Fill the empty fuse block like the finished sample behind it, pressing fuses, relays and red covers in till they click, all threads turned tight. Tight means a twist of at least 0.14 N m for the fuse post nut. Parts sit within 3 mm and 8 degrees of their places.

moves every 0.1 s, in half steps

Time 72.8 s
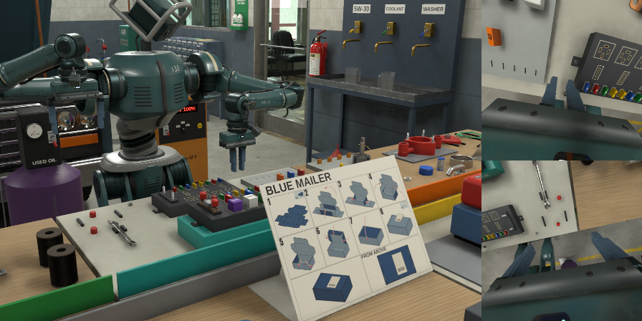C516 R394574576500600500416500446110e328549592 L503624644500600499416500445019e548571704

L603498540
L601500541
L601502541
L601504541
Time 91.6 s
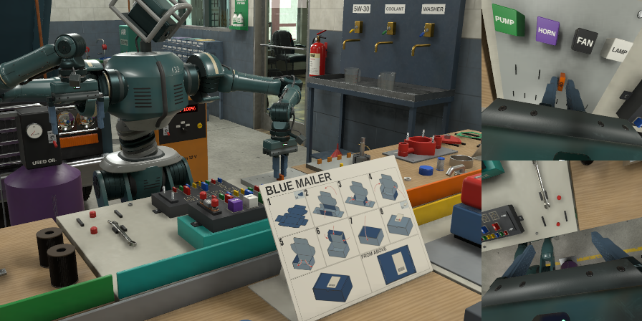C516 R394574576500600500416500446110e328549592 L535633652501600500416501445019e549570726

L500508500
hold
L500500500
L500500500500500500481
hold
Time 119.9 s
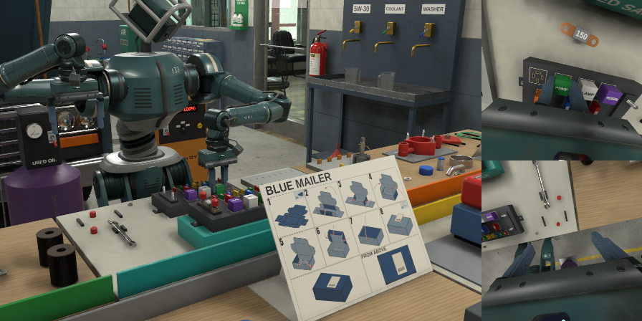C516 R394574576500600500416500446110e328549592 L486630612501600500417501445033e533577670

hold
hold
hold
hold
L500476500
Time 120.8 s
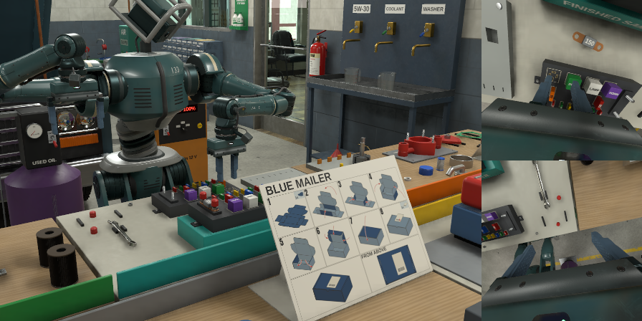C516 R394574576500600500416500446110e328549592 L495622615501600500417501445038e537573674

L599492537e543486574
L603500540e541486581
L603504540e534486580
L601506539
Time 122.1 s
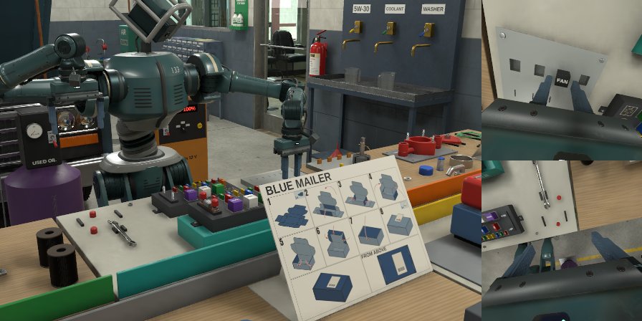C516 R394574576500600500416500446110e328549592 L543628635500600500417500445038e549571709

hold
L498522498
L498540498
L500536500
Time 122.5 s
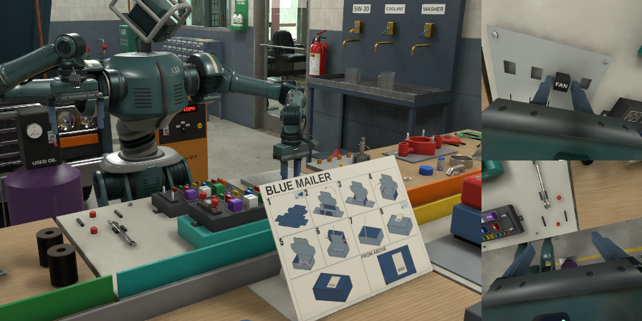C516 R394574576500600500416500446110e328549592 L543633634500600500417500445038e549572709

L500520500
L500508500
hold
hold
L500500500500500500480
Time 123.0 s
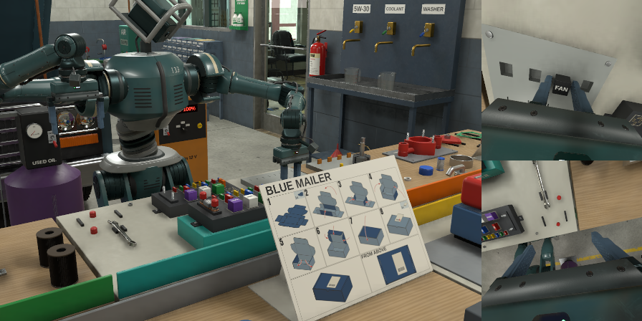C516 R394574576500600500416500446110e328549592 L543635634501600500417501445038e548573709

hold
hold
hold
hold
hold
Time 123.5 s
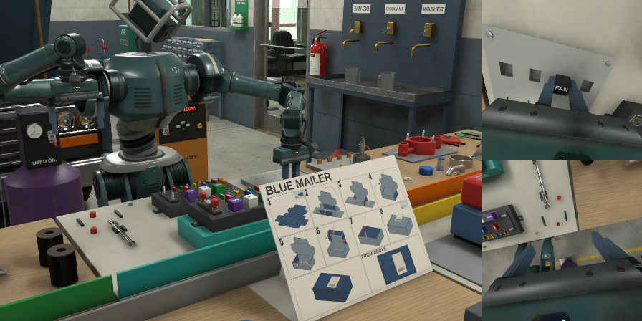C516 R394574576500600500416500446110e328549592 L543635634501600500417501445027e548573709

L500470500
L496442499
L469442490e503476487
L438462481
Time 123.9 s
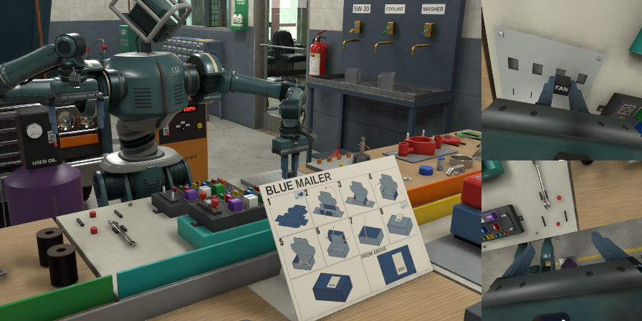C516 R394574577500600500416500446110e328550592 L540626634500600500417500445027e549570708

L414478472
L400488467
L396494466
L396498466
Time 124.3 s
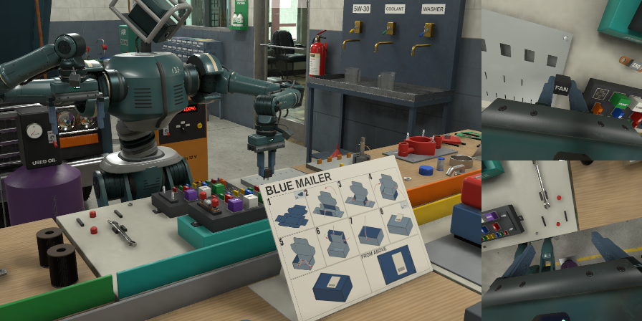C516 R394574576500600500416500446110e328550592 L520623627501600500417501445027e547571696

L396506466
L398510467e469512427
L416516474e472508441
L442518480
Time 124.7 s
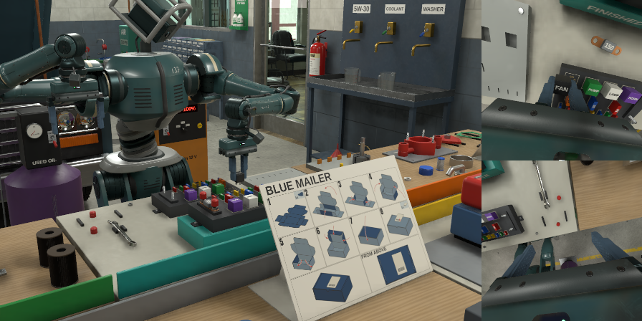C516 R394574576500600500416500446110e328549592 L501624621501600500417501445027e541573682

L471514490
hold
L500500500
hold
L500500500
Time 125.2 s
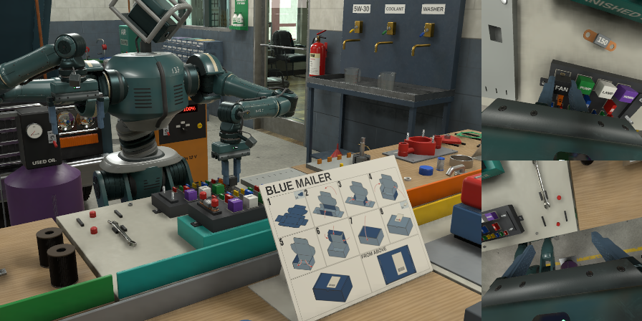C516 R394574576500600500416500446110e328550592 L496626619500600500417500445027e539575679

L500504500
L500510500
L500518500
L500524500
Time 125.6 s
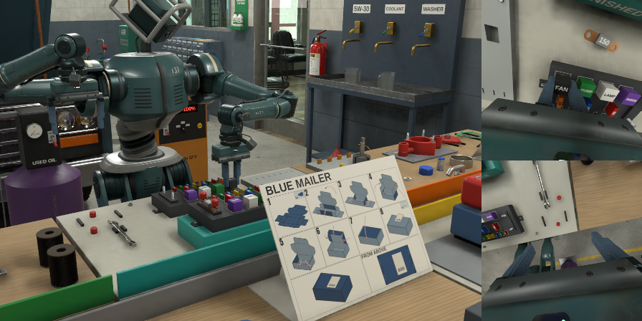C516 R394574576500600500416500446110e328550592 L496629619501600500417500445027e539576679

L500532500
L500544500
L500542500
L500534500
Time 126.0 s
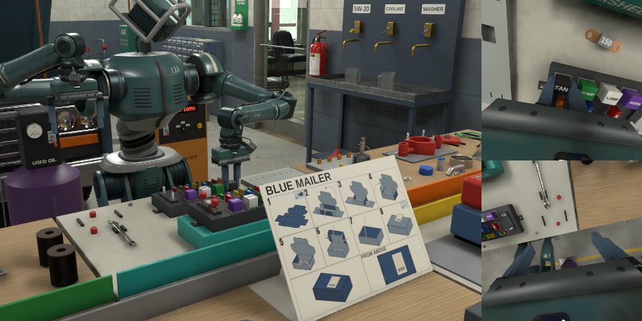C516 R394574577500600500416500446110e328549592 L496631619501600500417501445027e539577679

L500516500
L500500500
L500496500
hold
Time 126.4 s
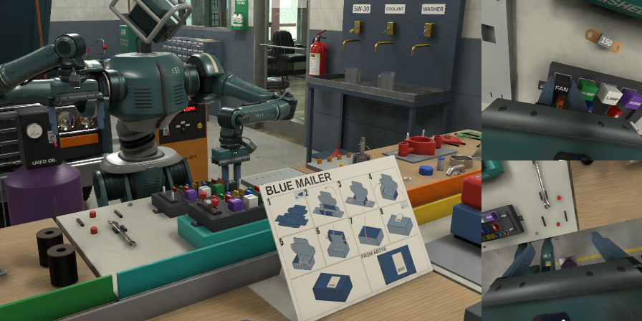C516 R394574576500600500416500446110e328550592 L496631619501600500417500445027e539577680

hold
hold
L500500500500500500500
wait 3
L500500500500500500511
hold
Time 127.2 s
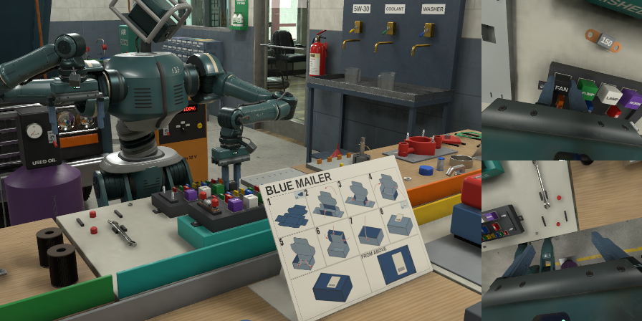C516 R394574576500600500416500446110e328550592 L496630619501600500417500445029e539577680

hold
hold
hold
hold
L500474502
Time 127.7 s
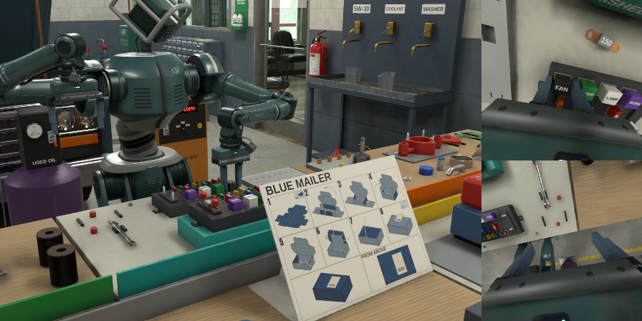C516 R394574576500600500416500446110e328550592 L496630619501600500417501445038e539577680

L500452500500502500495
L501454496502512500500
L500472490503526497500
L500482480503540495500
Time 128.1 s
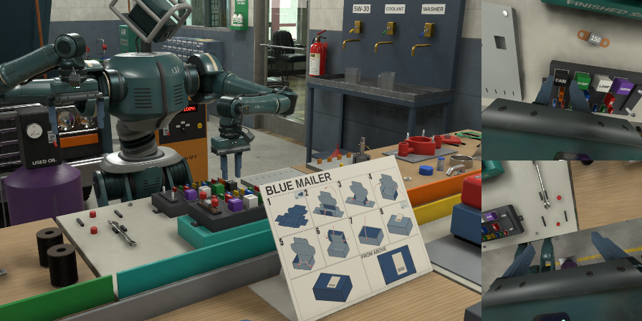C516 R394574576500600500416500446110e328550592 L496622617502600501410502456033e539573678

L500488471503552493500
L498494464502556491500
L499498459500558492500
L499504457500558492500
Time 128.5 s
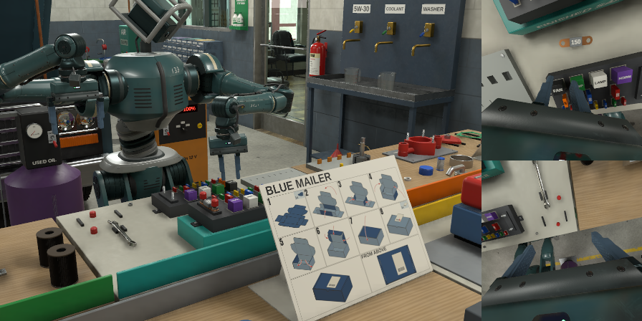C516 R394574576500600500416500446110e328550592 L496620609508600500400508497033e535570671

L501508457500558490500
L499512457498558490500e482486473
L499514457496558493500
L497518460496558493500
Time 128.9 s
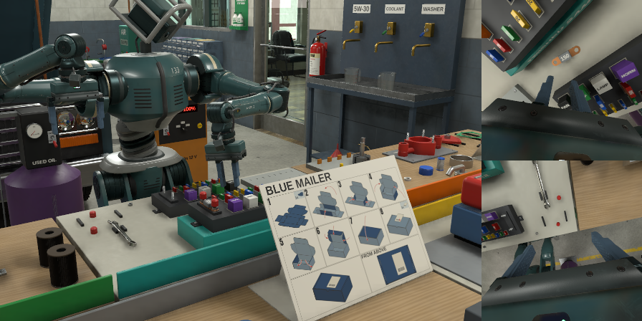C516 R394574576500600500416500446110e328550592 L495623600513599494409514538033e531568665

L498522462496558493500
L498526466494558493500
L500528471492558494500
L498526480492558494500
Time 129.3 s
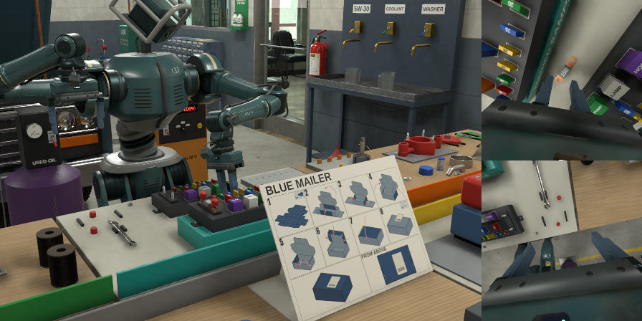C516 R394574576500600500416500446110e328550592 L495629593514598484434521572033e529570663

L497522486493556495500
L498518492495546497500
L499514496495532497500
L500508498498518498500
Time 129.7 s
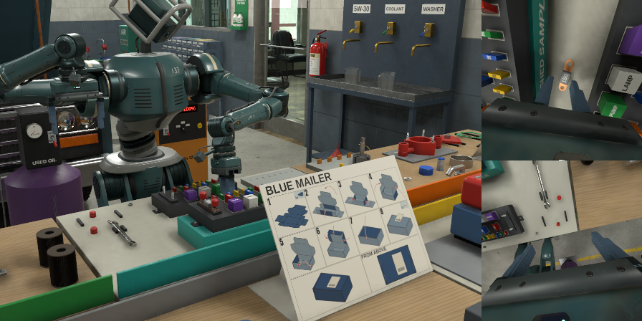C516 R394574576500600500416500446110e328550592 L495632591510597477459525588033e531571666

hold
hold
L500500500
Re497490503 L500504500
L498518500
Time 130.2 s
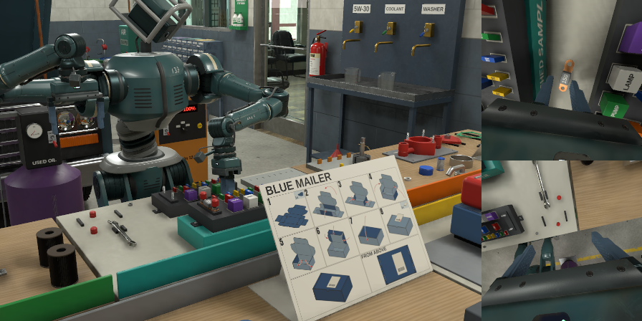C516 R394574576500600500416500446110e328549592 L495633591510597477460525588033e531571666

L498534500
L498534500
L500518500
L500506500
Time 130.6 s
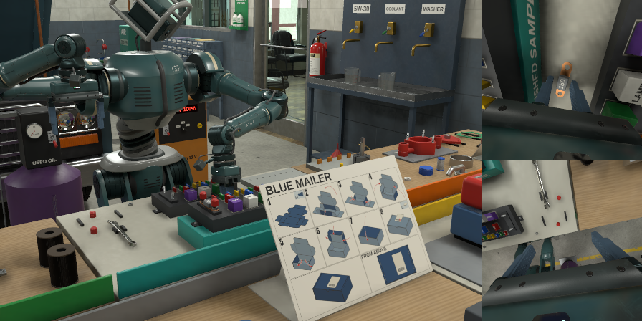C516 R394574576500600500416500446110e328548592 L495638592510597477460525588033e530574666

L500502500
hold
L500500500500500500477
hold
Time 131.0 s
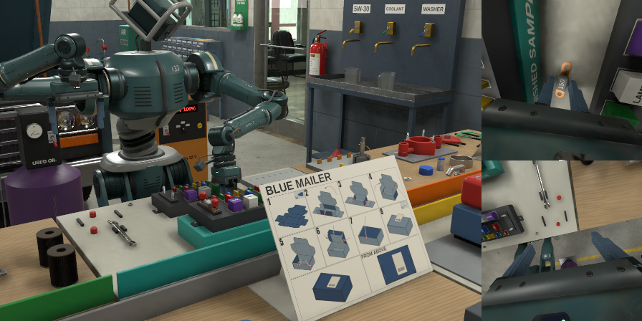C516 R394574576500600500416500446110e328548592 L495639592510597477460525588028e530574666

hold
hold
hold
hold
